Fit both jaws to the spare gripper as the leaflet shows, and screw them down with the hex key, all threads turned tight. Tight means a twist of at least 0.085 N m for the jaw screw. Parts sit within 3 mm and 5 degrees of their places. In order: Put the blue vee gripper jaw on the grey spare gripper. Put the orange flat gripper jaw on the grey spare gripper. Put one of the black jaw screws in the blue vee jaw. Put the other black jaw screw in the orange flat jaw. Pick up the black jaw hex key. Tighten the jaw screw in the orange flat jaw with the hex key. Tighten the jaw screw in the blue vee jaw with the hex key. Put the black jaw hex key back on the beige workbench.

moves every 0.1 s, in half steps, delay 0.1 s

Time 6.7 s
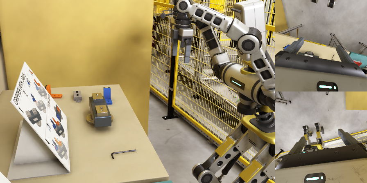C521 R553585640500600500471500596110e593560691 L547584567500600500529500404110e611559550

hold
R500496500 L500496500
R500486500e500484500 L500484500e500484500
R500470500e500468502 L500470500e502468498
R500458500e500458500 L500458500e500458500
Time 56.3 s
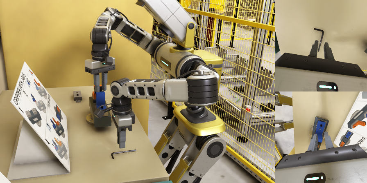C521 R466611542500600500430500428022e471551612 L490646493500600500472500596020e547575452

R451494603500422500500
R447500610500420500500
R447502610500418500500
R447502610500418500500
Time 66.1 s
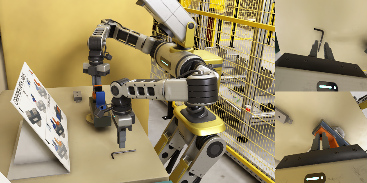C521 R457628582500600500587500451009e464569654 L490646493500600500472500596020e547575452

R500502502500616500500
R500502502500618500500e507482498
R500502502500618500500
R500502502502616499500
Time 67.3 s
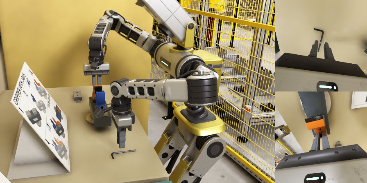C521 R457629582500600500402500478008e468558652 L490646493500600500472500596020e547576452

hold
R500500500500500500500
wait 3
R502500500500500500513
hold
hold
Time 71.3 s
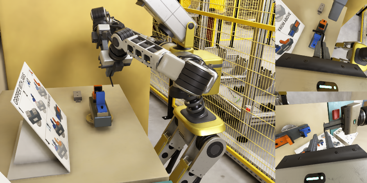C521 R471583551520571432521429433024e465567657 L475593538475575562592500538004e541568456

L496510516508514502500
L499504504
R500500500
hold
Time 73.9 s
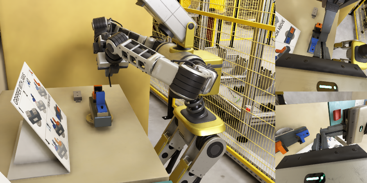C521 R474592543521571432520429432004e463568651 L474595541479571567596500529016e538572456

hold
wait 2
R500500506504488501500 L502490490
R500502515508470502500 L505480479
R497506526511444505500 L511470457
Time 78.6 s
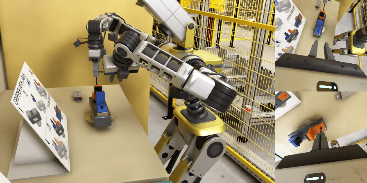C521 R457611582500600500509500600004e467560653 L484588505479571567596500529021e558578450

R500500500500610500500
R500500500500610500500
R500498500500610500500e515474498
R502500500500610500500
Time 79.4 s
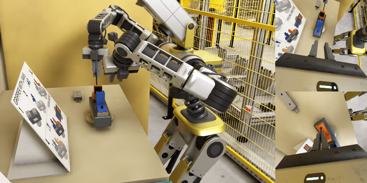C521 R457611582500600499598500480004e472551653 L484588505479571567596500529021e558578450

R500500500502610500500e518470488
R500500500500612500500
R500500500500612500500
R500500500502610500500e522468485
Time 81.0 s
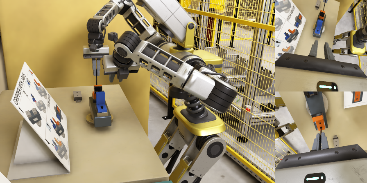C521 R457609581500600500403500478004e482537647 L484588505479571567596500529021e558578450

hold
R500500500500452500500
R500500500500406500500
R500502500500390500500
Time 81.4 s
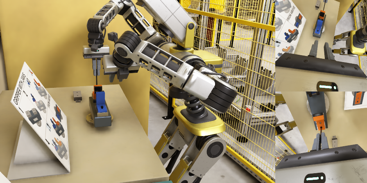C521 R457609581500600500407500463004e481538647 L484588505479571567596500529021e558578450

R502500500500388500500
R502500500500388500500e482526514
R500500502500388500500
R500500502500388500500
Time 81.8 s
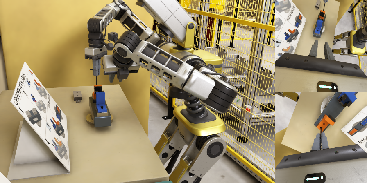C521 R458609581500600500456500410004e476545651 L484588505479571567596500529021e558578450

R500500502500388500500
R500500500500388500500e486522507
R500500500500388500500
R500500500500388500500
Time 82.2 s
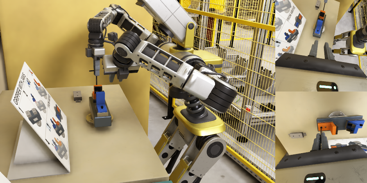C521 R457609582500600500548500412004e472551652 L484588505479571567596500530021e558578450

R500502502500388500500e489524503
R498500500500388500500
R498500500500388500500
R498500500500388500500e489520501
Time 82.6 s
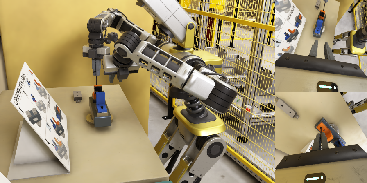C521 R457609582500600500598500479004e469556653 L484588505479571567596500530021e558578450

R500500500500388500500
R500500500500388500500
R500500500500388500500e490518498
R500500500502388500500
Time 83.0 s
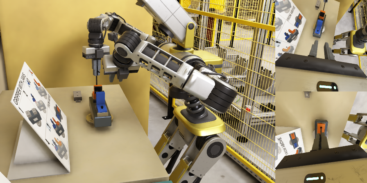C521 R457609582500600500580501560004e467561653 L484588505479571567596500529021e558578450

R498500500500388500500
R500502498500388500500e493516496
R500500498500388500500
R500498498502386500500
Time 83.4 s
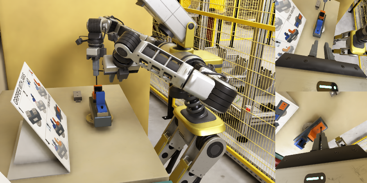C521 R457610582500600500508500600004e465565653 L484588505479571567596500529021e558578450

R500500500500392500500
R500502500500422500500e496510499
R500504500500454500500
R500508498500480500500
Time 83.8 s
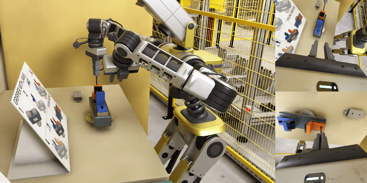C521 R457610582500600500438500579004e463569652 L484588505479571567596500530021e558578450

R500510500500494500500
hold
hold
hold
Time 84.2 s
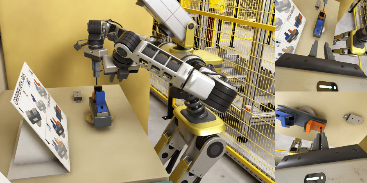C521 R457611581500600500431500572004e463569652 L484588505479571567596500529021e558578450

R500500500500548500500
R500500500500596500500e506484501
R500500500500612500500
R500500502500612500500
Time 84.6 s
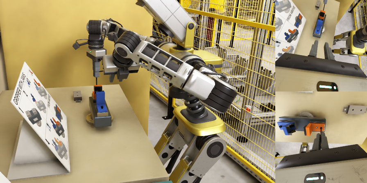C521 R457611582500600500461500592004e464568653 L484588505479571567596500529021e558578450

R500500502500612500500e509480504
R500500502500614500500
R502500500500614500500
R502500500500612500500e510478501
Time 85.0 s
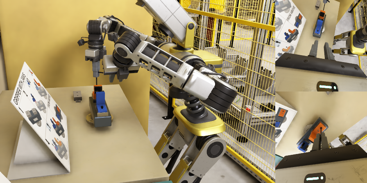C521 R457611582500600500544500590004e465564653 L484588505479571567596500530021e558578450

R502500500500612500500
R500500500500614500500
R500500500500614500500e511476499
R500500500500614500500
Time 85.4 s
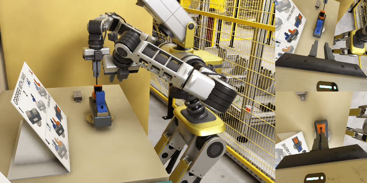C521 R457611582500600500597500526004e467560653 L484588505479571567596500529021e558578450

R502500500500612500500
R502500500500612500500
R500500500500614500500e514474495
R500500500500614500500
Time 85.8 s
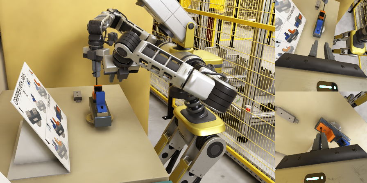C521 R457611582500600500583500444004e470555653 L484588505479571567596500529021e558578450

R500500498502612500500
R500500498502612500500e515472489
R500500500500614500500
R500500500500614500500
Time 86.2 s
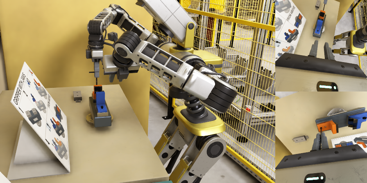C521 R457611582500600500512500401004e473549652 L484588505479571567596500529021e558578450

R500500500500612500500e519470488
R500500500500612500500
R500500500500614500500
R500498500500604498500
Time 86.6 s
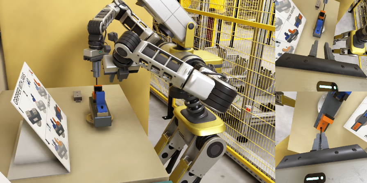C521 R457611581500600500432499426004e477543650 L484588505479571567596500529021e558578450

R500494500
R500488500500502500500
R500488500500488500500
R500496500
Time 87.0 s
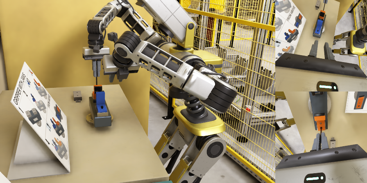C521 R457610581500600500408500461004e479540649 L484588505479571567596500529021e558578450

hold
hold
R500500500500452500500e493508502
R500500500500404500500
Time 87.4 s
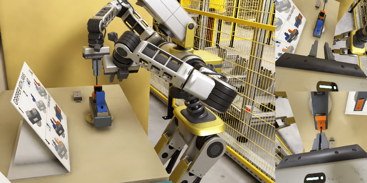C521 R457610581500600500411500455004e479541649 L484588505479571567596500529021e558578450

R500500502500390500500
R500500502500388502500
R502500500500388502500
R502500500500388500500e486522505
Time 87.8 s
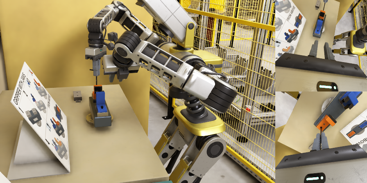C521 R457610582500600500474500403004e475546651 L484588505479571567596500529021e558578450

R500500502500388500500
R498500501500388500500
R500500500500388500500
R500500500500388500500e487520503
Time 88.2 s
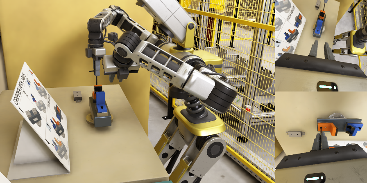C521 R457610582500600500555500417004e472552653 L484588505479571567596500530021e558578450

R500500500500388500500
R498500501500388500500
R498502501500388500500
R500502500500388500500e492518500
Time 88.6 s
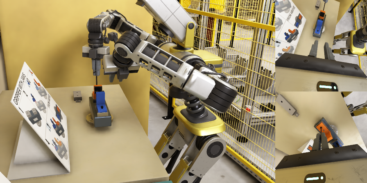C521 R457609582500600500597500476004e468557653 L484588505479571567596500529021e558578450

R500500500500388500500
R498498500500388500500
R498500500500388500500e492518500
R500502498500388500500
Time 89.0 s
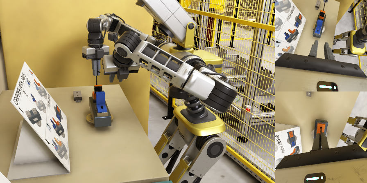C521 R457610582500600500575500566004e466562653 L484588505479571567596500530021e558578450

R500500498500388500500
R500500500500388500500e492516498
R500500500500388500500
R500500498500388500500
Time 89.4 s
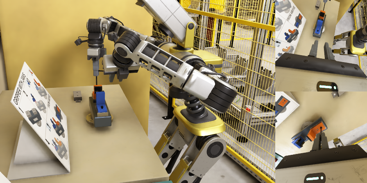C521 R457610582500600500500500600004e464566653 L484588505479571567596500529021e558578450

R500500498500386500500e493516494
R500500500500392500500
R500502500500422500500
R500504500500454500500
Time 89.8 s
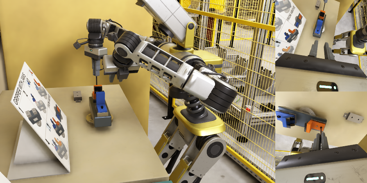C521 R457610582500600500428500569004e463569652 L484588505479571567596500530021e558578450

R500506498500478500500
R500508500
R500506500
hold
